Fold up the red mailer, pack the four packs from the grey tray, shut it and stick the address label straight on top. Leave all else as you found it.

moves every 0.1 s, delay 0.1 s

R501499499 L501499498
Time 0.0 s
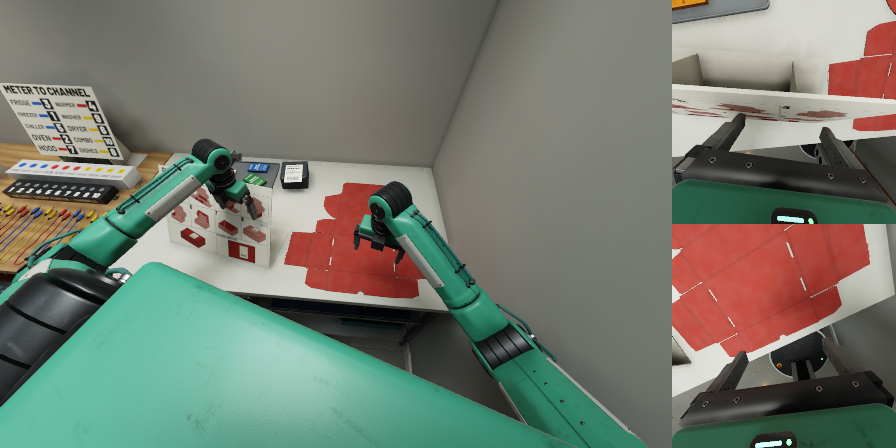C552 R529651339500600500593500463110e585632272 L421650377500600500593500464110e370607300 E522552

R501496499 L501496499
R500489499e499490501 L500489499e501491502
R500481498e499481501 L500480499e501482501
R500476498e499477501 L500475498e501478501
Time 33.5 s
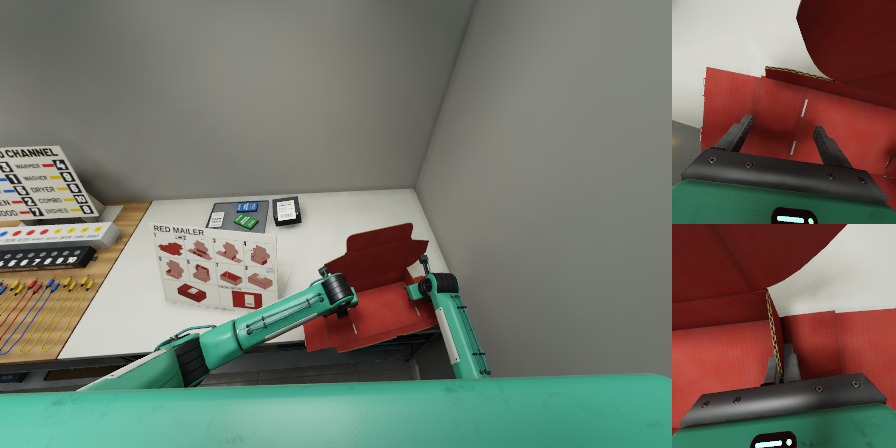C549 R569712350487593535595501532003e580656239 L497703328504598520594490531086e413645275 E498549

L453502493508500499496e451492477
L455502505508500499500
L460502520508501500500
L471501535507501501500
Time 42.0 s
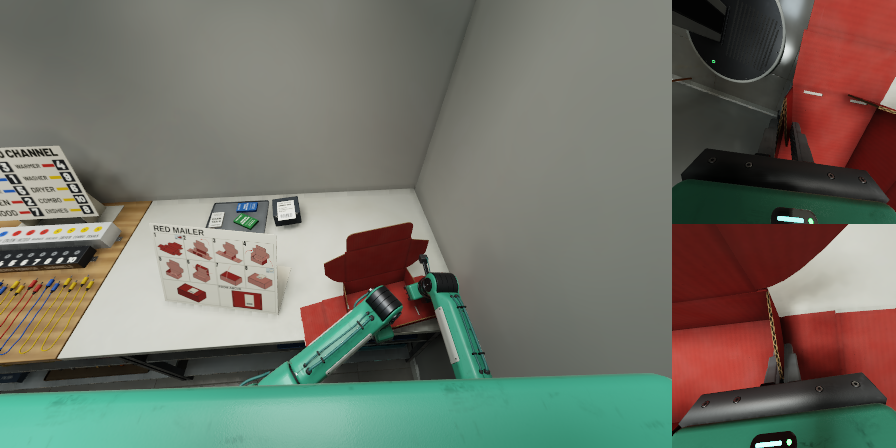C549 R569712350487593535595501532003e580656239 L529702311500600500472500596022e456654255 E498549

L473494494499500500535
L471494483499500499539e481507471
L465499482502500493500e469507459
L459504486504500487506e451505458
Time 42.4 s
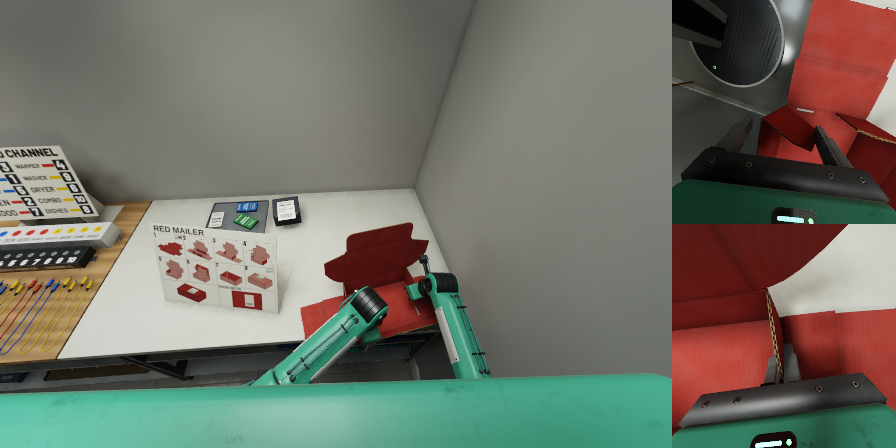C549 R569712350487593535595501532003e580656239 L517699306502600500473500596101e445657243 E498549

L455508494504500483500e443501463
L455510501504500482500e443496467
L455510505505500482500e444492471
R499514500498500498500 L456510505505500483503e446488474
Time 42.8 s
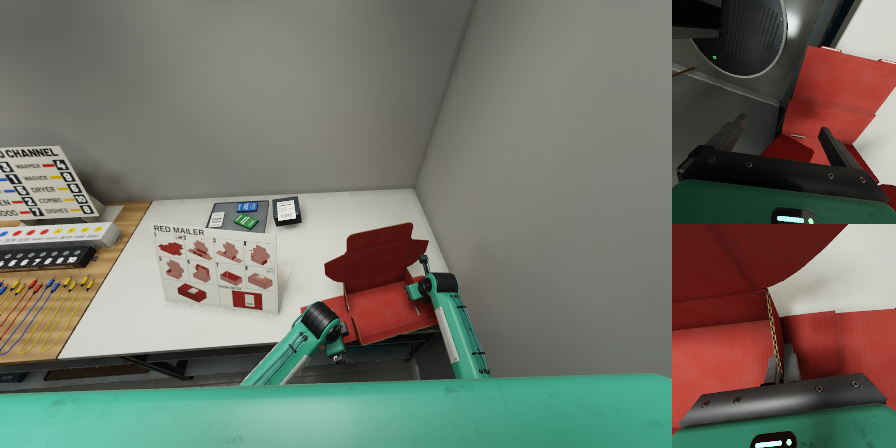C549 R569712350487593535595501532003e580656239 L498702304527596507473500596106e420656228 E498549

R499507500495500498500 L456510505505500483500e449485477
R500498500492500497500 L456510506505500482500e451481480
R500496500489500496500 L455509506505500482500e453479483
R500495500491499497500 L457509504505500483500
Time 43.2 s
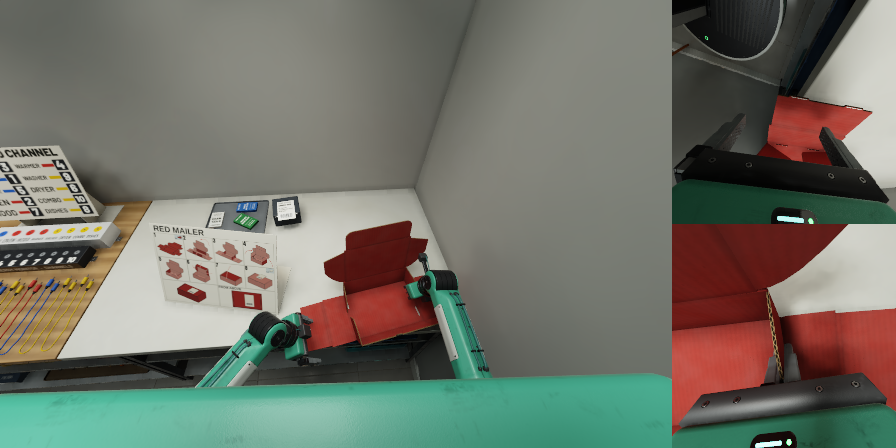C549 R569711349489595528595501532003e580656242 L478706305551585514473500596109e398648218 E498549

R500492498500500499500 L473509501503500489500
R501488496510500502500 L493509500
R502486495515500503500 L505507499
R502486495515500503500 L508506500
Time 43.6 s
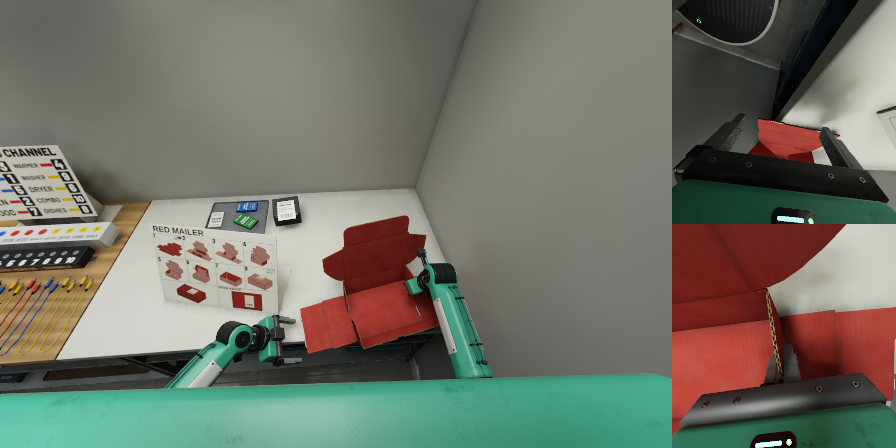C549 R569707348489594531595501532003e581656236 L469710306562577517473500596109e394645216 E498549

R501491497510499502500 L513504503500499500500
L520501506
L527500507500500500500
R499501500500500500500 L531499507
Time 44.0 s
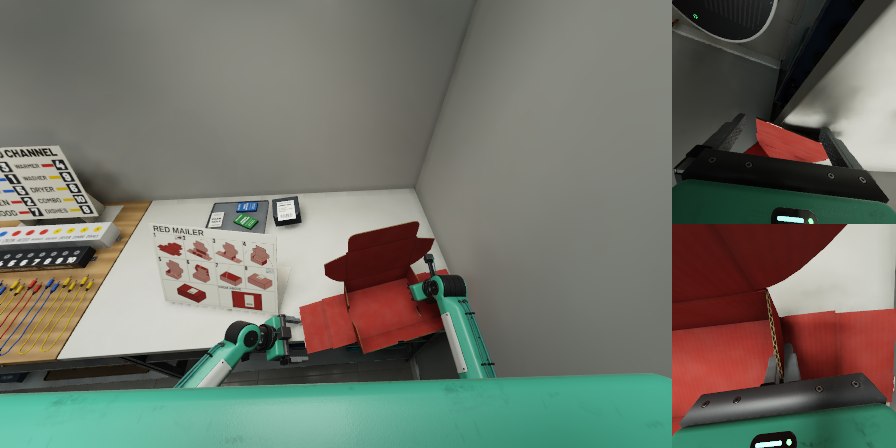C549 R570703348487590542595499531003e581656232 L475712308561577518472500596109e400648219 E498549

L532499507
L533498507
R495502497499497501500 L535499505
R496505499496497501500 L530499505
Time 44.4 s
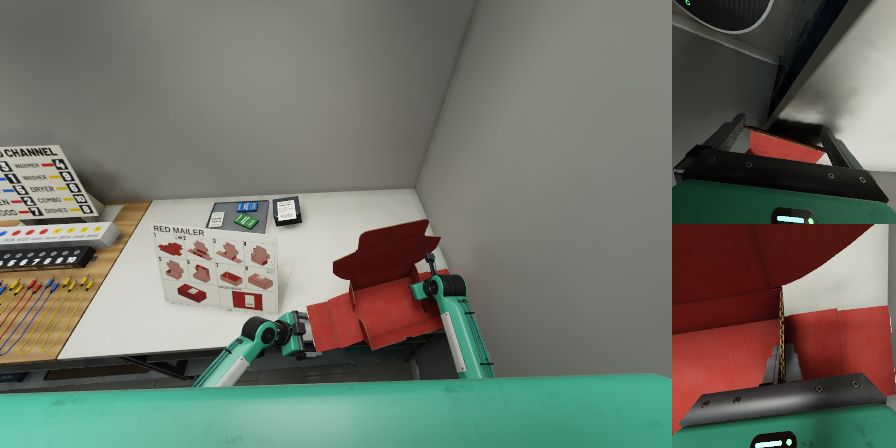C549 R571703348489590542595498530006e582656232 L485711311561577519470500595110e407651221 E498549

R498509502491498499500 L519493504500502501500
R498513503486499497500 L510485502500501502500e503502508
R498512501490499497500 L507484499500501505500e504502507
R498508499497499499500 L507486499500501509500
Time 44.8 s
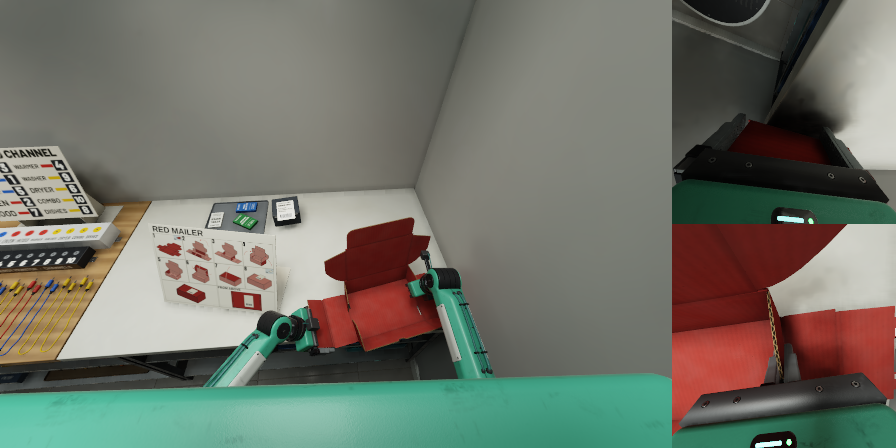C549 R569707349490595530595501531003e580656240 L493708313561577518472500596109e411653224 E498549

R500506498502499500500 L508486498499501511500
R500505498503500500500 L510485498499500511500
R500507499503500501500 L510488498501500511500
R499510500504499500500 L511490497502500512500
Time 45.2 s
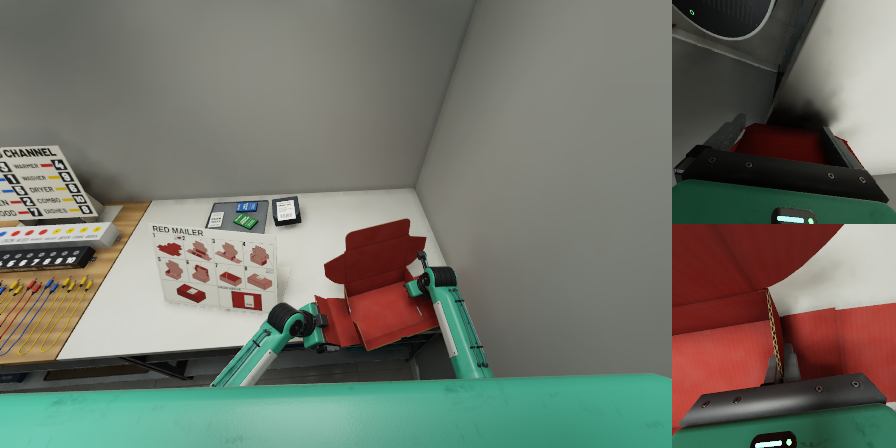C549 R569711349489595529595501531003e580656240 L497701313547587517472497596109e419655228 E498549

R499513499503499500500 L512491496503499513500
R499515498502500500500 L513492496503499513500
R499515498 L513494496503499512500
L514496495504499511500e517502504
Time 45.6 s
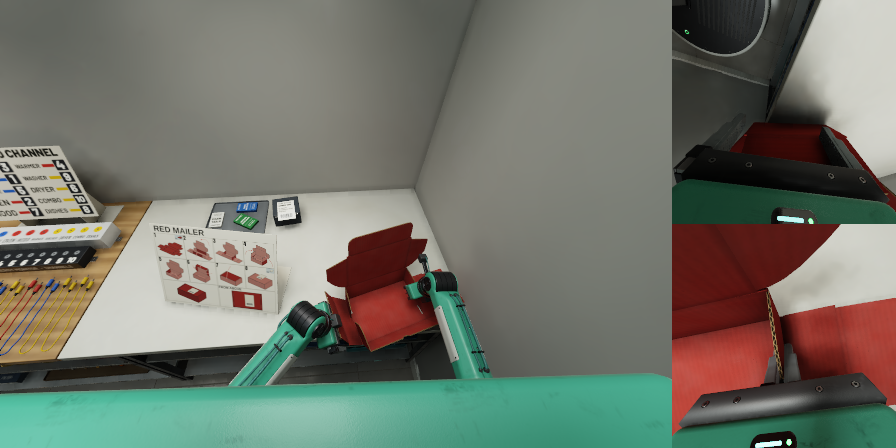C549 R569712350489593535595500532003e581656239 L503698312530593521473488595109e428657231 E498549

L514497494504499511500
R499515498 L514497493504499511500
L516496493506498513500
L519496492508497514500e536500488
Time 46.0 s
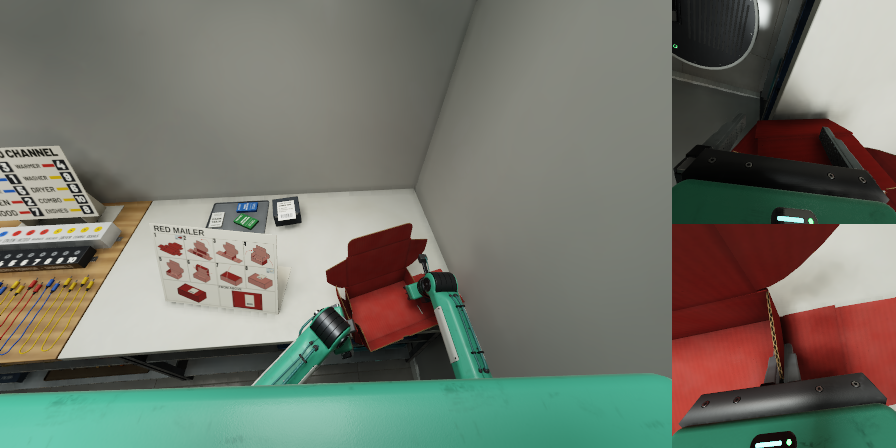C549 R569712350489593535595500532003e581656239 L509697309513595527473477594109e436657231 E498549

L514497495506498510500e530499486
L506498498502499504500
hold
hold
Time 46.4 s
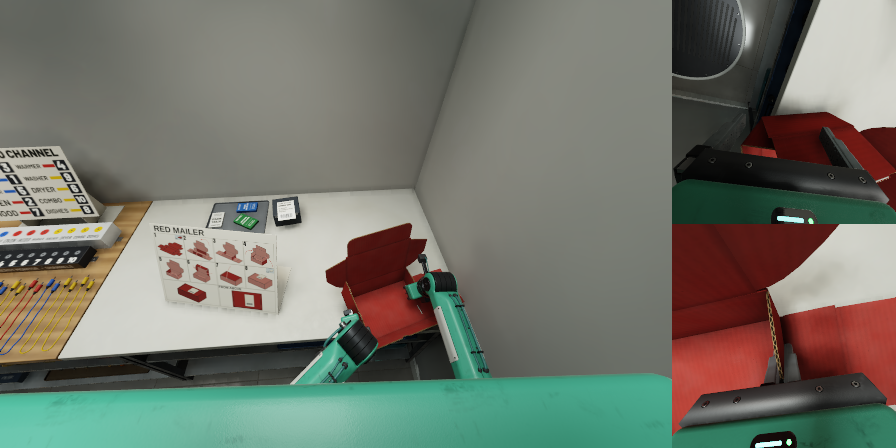C549 R569712351489593535595500532003e580656240 L513696307501594534474467591109e444657228 E498549

hold
hold
L508500497502497502500
L515500494505494505500e523497487
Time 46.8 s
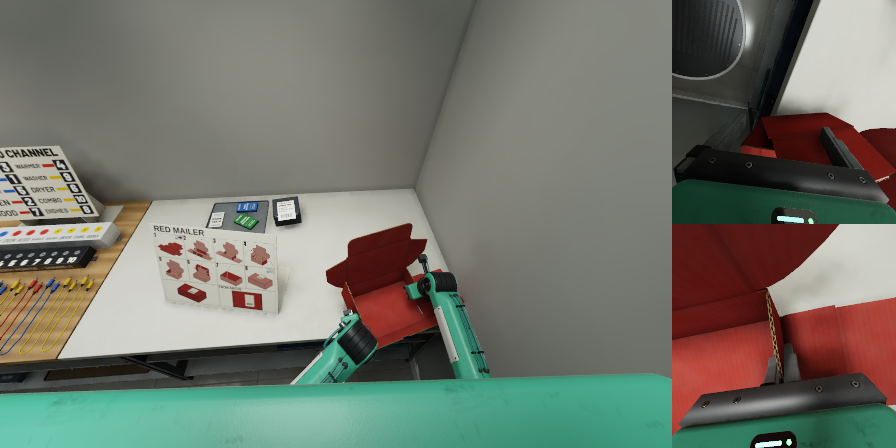C549 R569712350489593535595500532003e581656239 L513696307501594535473467591109e446657227 E498549

L518499493506493506500e531495481
L518499494506494505491e528495486
L519499504508496505500e520497501
L518499515510498506473e512500518
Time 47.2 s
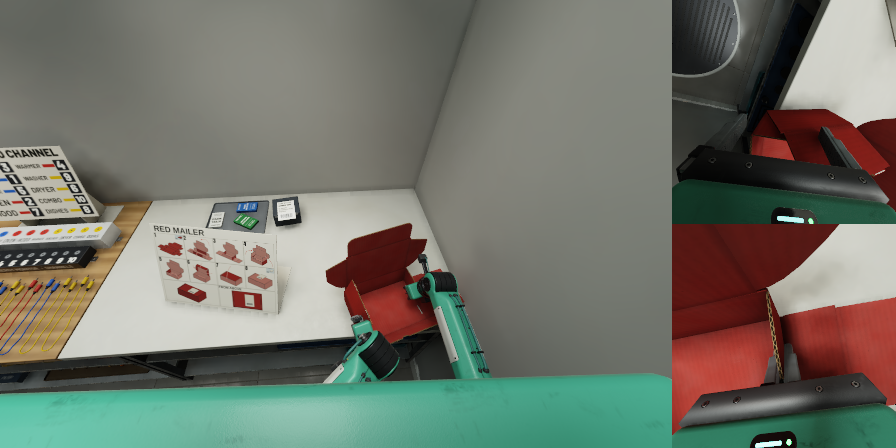C549 R569712351489593535595500532003e580656240 L520696305490590542468457584100e457655223 E498549

L513498522509500504500e505501524
L509498523505502501490e498502527
L511499520500502498500e497502530
L514501516497502496500e498501530
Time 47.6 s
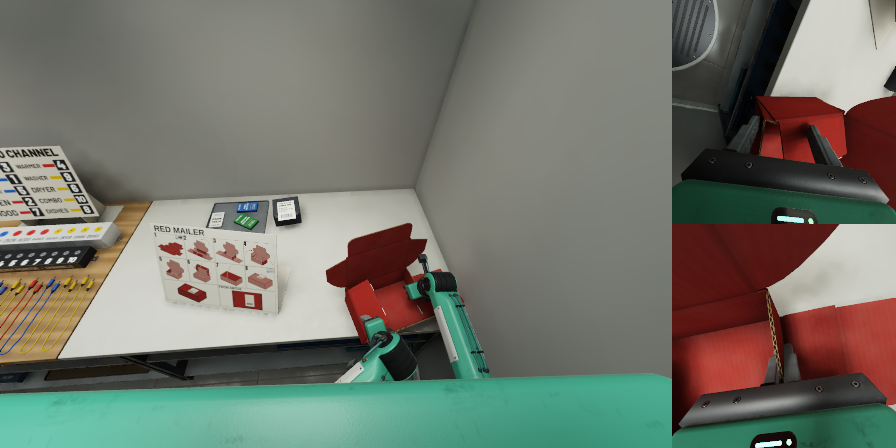C549 R569712351489593535595500531003e580656240 L525694312485584552470446579070e458656234 E498549

L511501510497502496500e495500527
Le490500524
L501501502499501499497e488500522
L503503503495500498500e495500519
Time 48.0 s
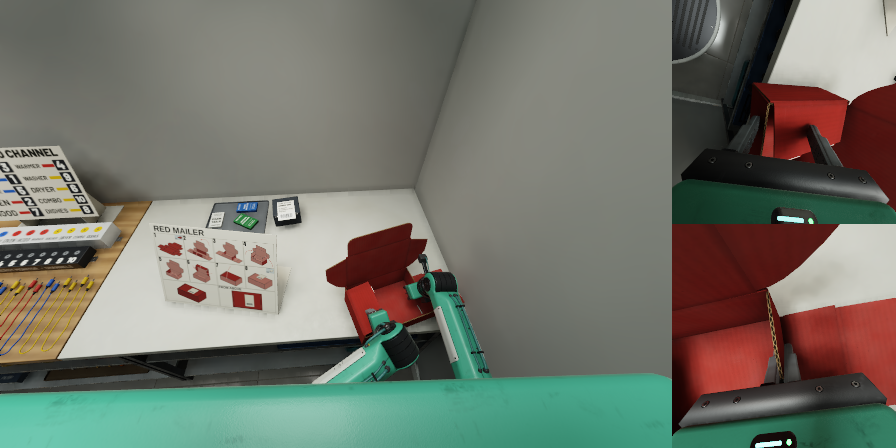C549 R569712350489593535595500531003e580656239 L529694315489586549469450581068e455656243 E498549

L506505506489500496500
L507504506490501496500e507498509
Le497498516
L501501502e490498520
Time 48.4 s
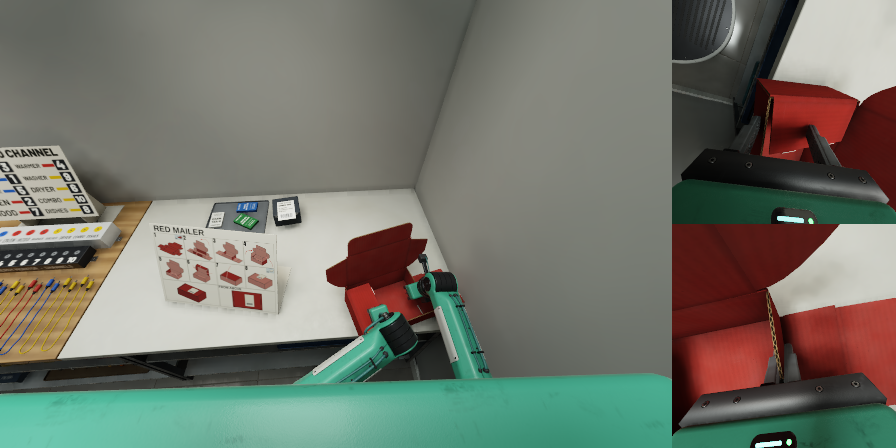C549 R569712350489593535595500531003e580656239 L531695316493592540468460586068e456655248 E498549

L502504502495500498497e496498514
L505508504488500496497e508498506
L506511504484500494500e509498508
L505513503483500493500e504497512
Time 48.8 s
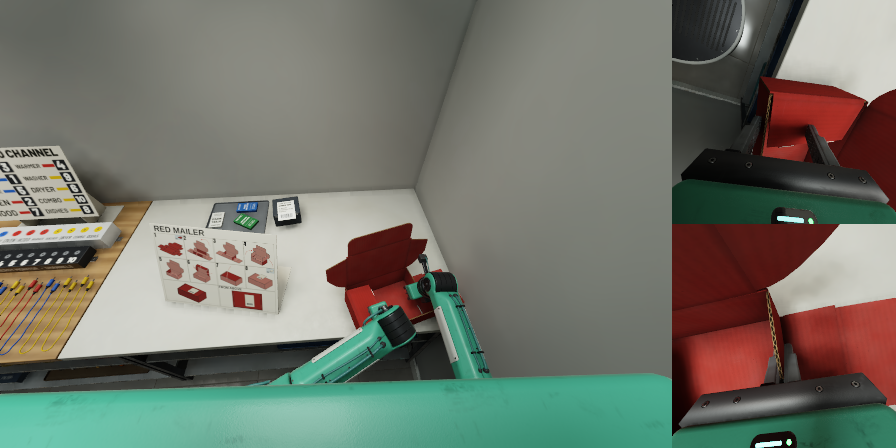C549 R569712351489593535595500531003e581656239 L532697317496596529466472590065e457654253 E498549

L501515502483501493500e499497513
L498515500483501493500e496498512
L494514497488504496523e494500509
L493513492494512501500e491501505
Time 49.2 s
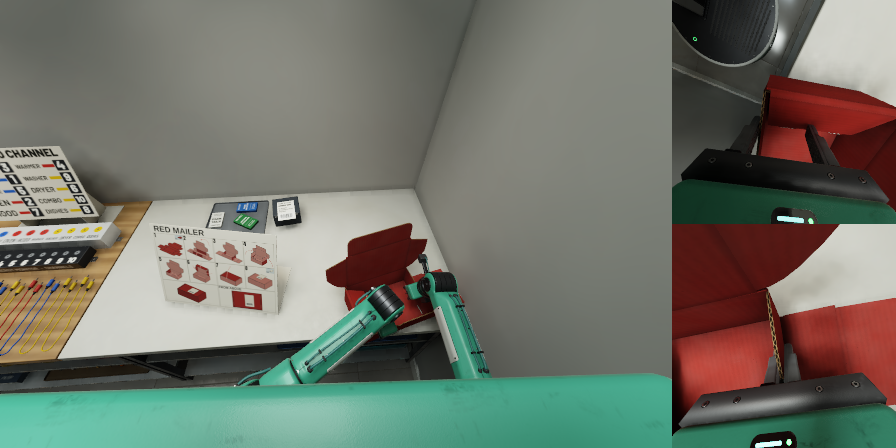C549 R569712350489593535595500531003e580656239 L532702317505600508465494593065e456653257 E498549

L492511489498518503535e489501504
L490508488500519504500e487501504
L489507491500518504500e486500506
L487507496499518504500
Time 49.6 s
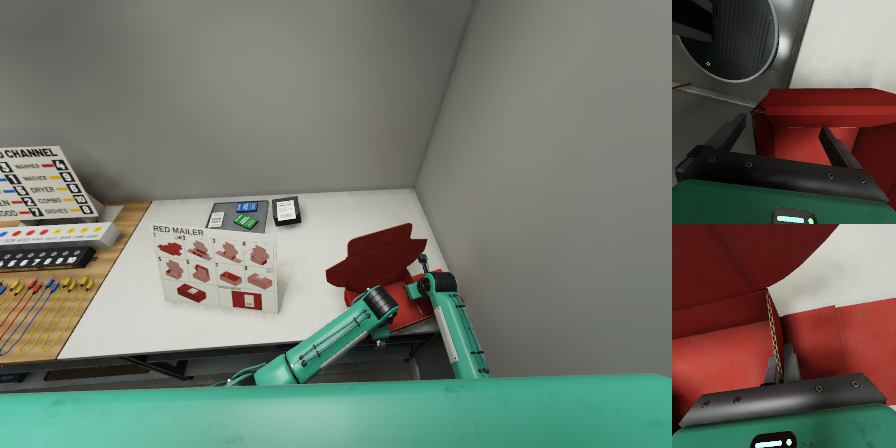C549 R569712350489593535595500531003e580656239 L529706312502600503490497599108e451653260 E498549

L486507499498519503500
L486507501499518502500
L488506502499514501500
L492505501
